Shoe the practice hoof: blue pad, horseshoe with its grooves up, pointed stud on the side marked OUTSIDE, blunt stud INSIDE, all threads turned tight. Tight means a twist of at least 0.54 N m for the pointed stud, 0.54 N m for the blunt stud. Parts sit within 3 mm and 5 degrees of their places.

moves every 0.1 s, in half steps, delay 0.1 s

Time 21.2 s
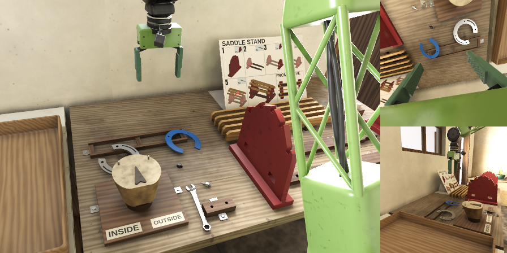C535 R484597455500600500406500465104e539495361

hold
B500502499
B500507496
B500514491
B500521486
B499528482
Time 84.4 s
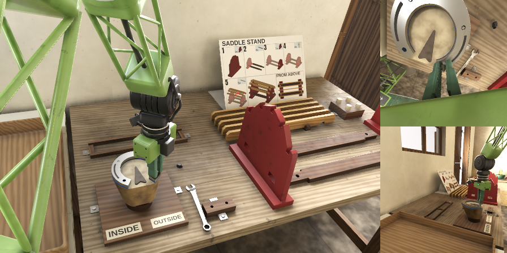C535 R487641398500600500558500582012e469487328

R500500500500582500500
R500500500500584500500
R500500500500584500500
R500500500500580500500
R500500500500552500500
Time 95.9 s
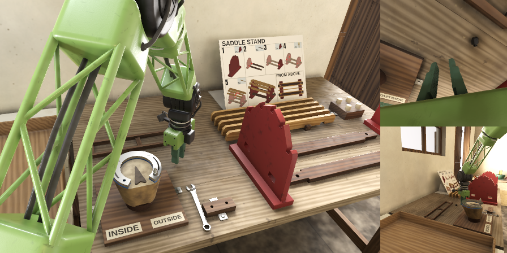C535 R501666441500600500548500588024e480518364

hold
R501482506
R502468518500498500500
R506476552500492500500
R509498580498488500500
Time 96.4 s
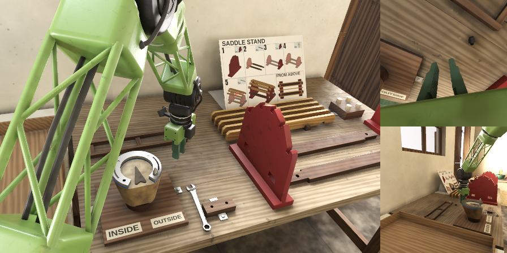C535 R502661443500600501546500589024e480517363

R508520568498490499500
R505526538500494498500
R502518516500496500500
hold
hold
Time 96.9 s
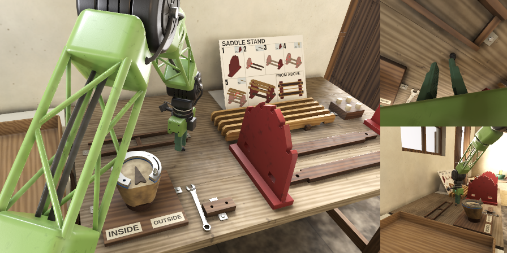C535 R503665456500600499540501592024e481527371

hold
hold
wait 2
R500504510502502500500
R501512522
R501526531
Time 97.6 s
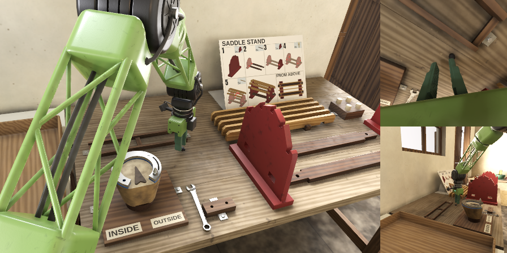C535 R503666457500600500541500591024e481527371

R503536530500502500500
R502534518
R499524506
R498510500
R500504500
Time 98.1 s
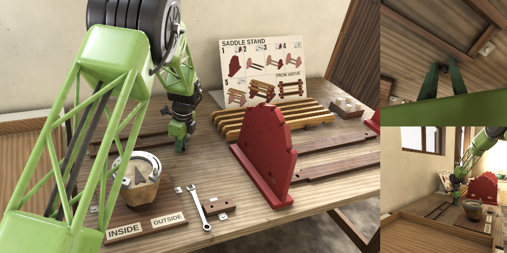C535 R503673462500600500542500591024e481535377

hold
hold
R500502500500500500476
hold
hold
hold
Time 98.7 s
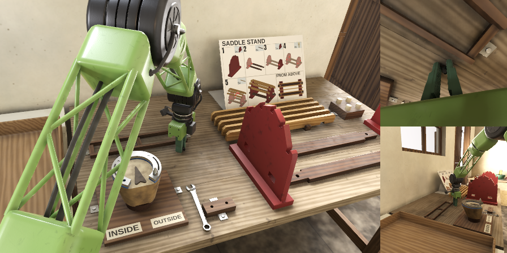C535 R503673462500600500542500591014e481535377

hold
hold
R500482500
R497462495499500502500
R486434475492498516500
R472416451481496533500
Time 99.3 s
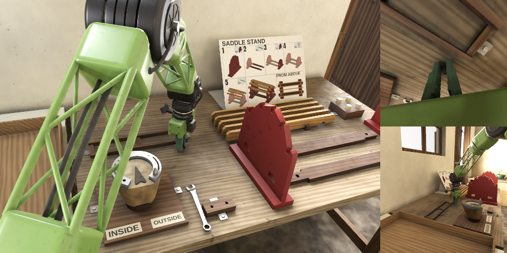C535 R503669462500600500542501591013e481533375

R455408424474494553500
R441410405474492572500
R433414397482494582500
R430418395493500586500
R430426395508510585500
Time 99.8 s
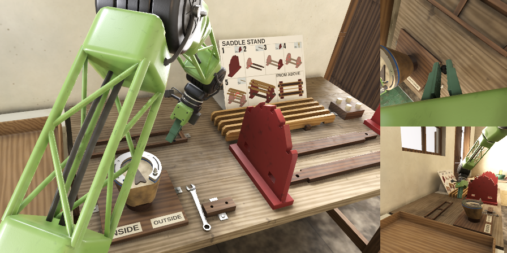C535 R491647441453586481527535590013e490524366

R435432398519518582500
R441440407527524572500
R447450416533530560500
R453460421536536547500
R460468425536540539500
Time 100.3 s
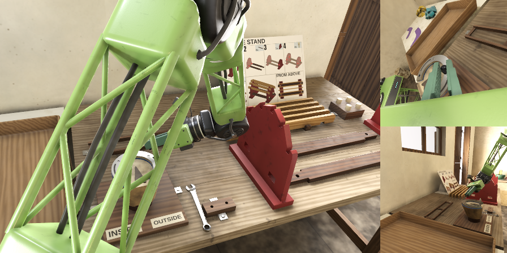C535 R474630416408539504518532593013e501513351

R465480428538542530500
R470492433538544522500
R474508440534544513500
R481522453529542508500
R490528474521534503500
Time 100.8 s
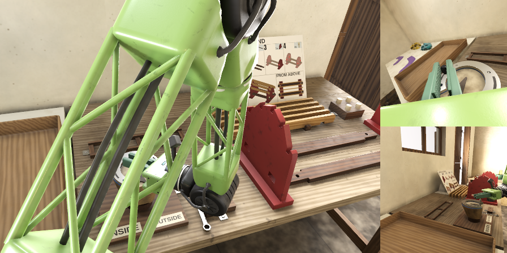C535 R465626397413507549549509587013e507510343

R498526490514522499500
R500514498508510498500
R500506500
hold
hold
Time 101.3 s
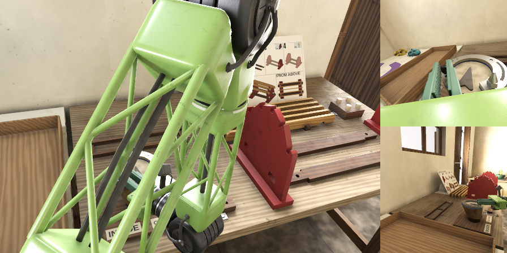C535 R464631394423499564564500577013e510516349

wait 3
R500502500
R500504500
R500508500498500500500
R502510500
R502510500
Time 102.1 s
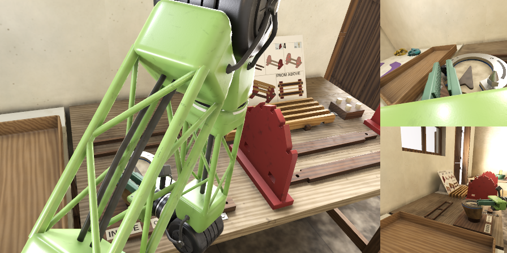C535 R464633394423500564564500577013e510517350

R500508500
R498506500
hold
R500500500
hold
hold
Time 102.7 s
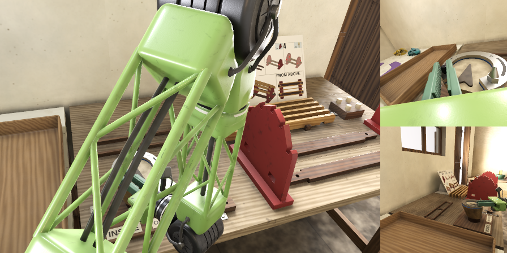C535 R464634394423500564564500577013e511518350

hold
hold
hold
R500500500500500500512
hold
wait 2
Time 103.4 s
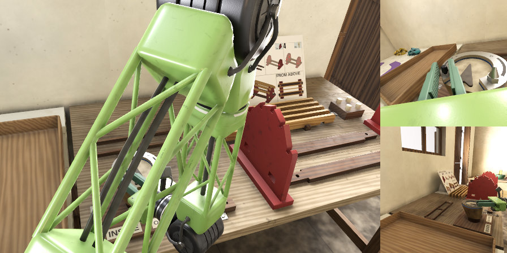C535 R464634394423500564564500577024e511518350

hold
hold
R500486500
R498472499503496495500
R495472495517480477500
R492482494532464462500
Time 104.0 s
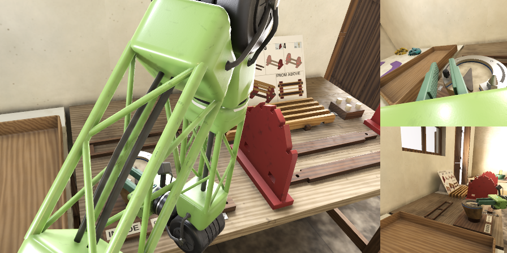C535 R464630393421501562562496579025e510515348

R493490489544454451500
R492494485551448447500
R493496487554446450500
R495496489557444454500
R497496488558442458500
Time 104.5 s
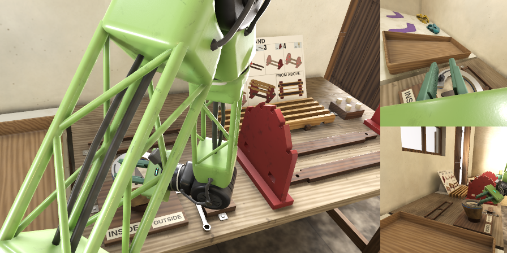C535 R462628391406520526510442581025e504506341

R497498488559442462500
R498500490559440463500
R502500491560438467500
R503498493559436470500
R503500493557434472500
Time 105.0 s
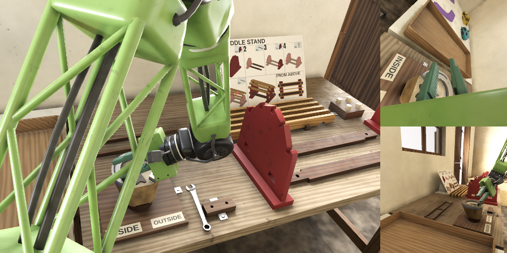C535 R462627388412546493453416526025e493500338

R501498496556432477500
R504500499557430478500
R504504501555430479500
R504506501553428481500
R504510501551426482500
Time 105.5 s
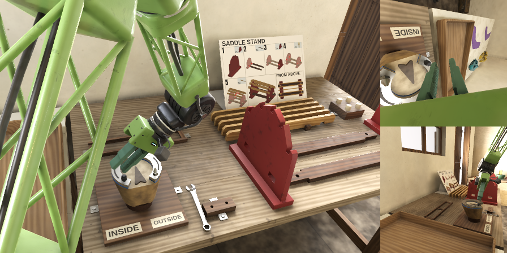C535 R463628387436572474446433449025e481494334

R507516503549424482500
R509516502547422483500
R511516504543420484500
R509516504541420484500
R510516506541420484500
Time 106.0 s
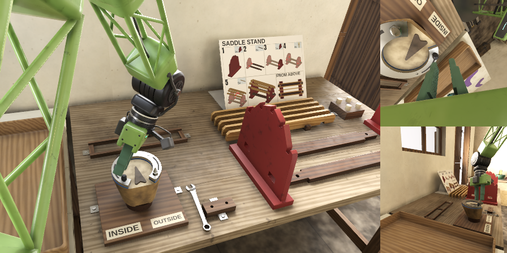C535 R465632388467591475496472404025e469488330

R512514506539418483500
R510512506535418482500
R508510506529428483500
R506510507523440484500
R505506505520450487500
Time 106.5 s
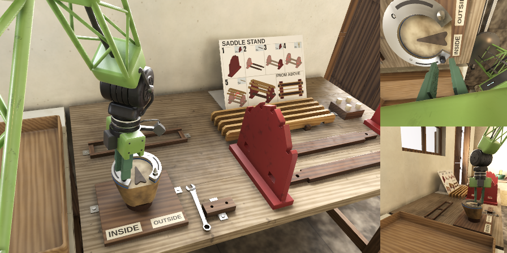C535 R468635390493599492560497420025e461483323

R503504503514462491500
R502502501507478494500
hold
hold
hold
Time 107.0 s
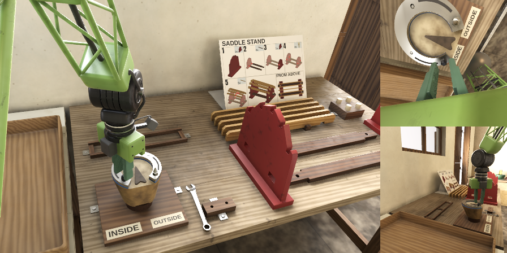C535 R468636390500600500577500437025e458482320

hold
hold
R500502500502510500500
R500506500502520500500
R500510500500534500500
R500516500500542502500
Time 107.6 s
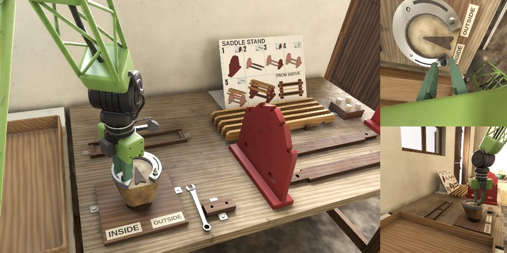C535 R468637390500600500570500429025e458482320

R500516500500530502500
R500514500500514500500
hold
hold
R500500498
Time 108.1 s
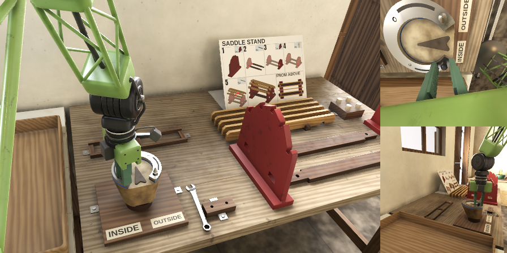C535 R468640391500600500556500417025e459483323

hold
hold
hold
R500500500500500500475
hold
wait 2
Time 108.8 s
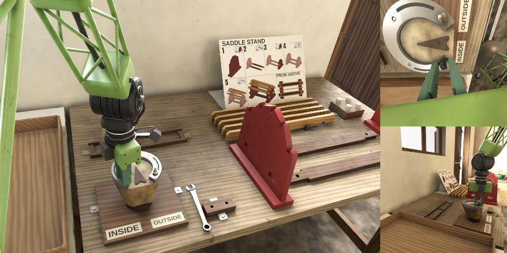C535 R468640390500600500556500417018e458483323

hold
hold
R500500500500518500500
R500500500500550500500
R500500500500574500500
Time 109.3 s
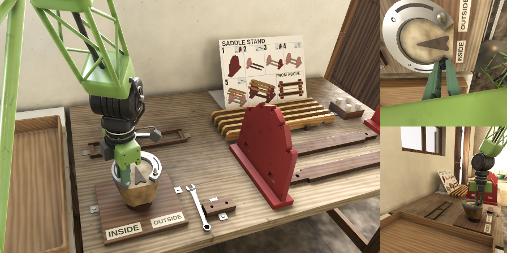C535 R468640390500600500552500414012e458483323

R500500500500582500500
R500500500500584500500
R500500500500584500500
R500500500500584500500
R500500500500584502500
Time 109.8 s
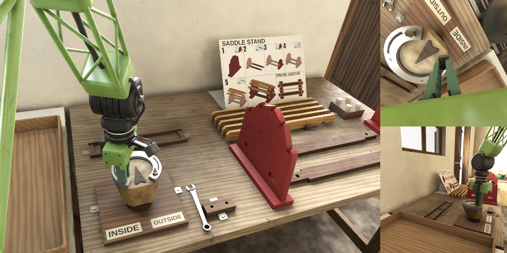C535 R468640390500600500481500402012e458483323

R500500500500584502500
R500500500500584500500
R500500500500584500500
R500500500500584500500
R500500500500582500500
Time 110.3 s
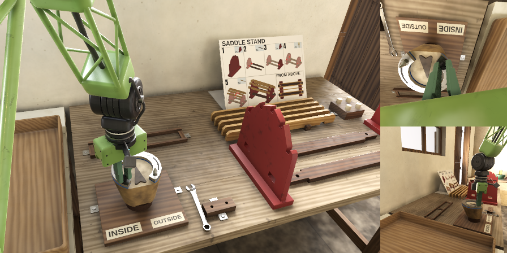C535 R468640390500600500417500444012e458483323

R500500500500582500500
R500500500500584500500
R500500500500584500500
R500500500500584502500
R500500500500584502500
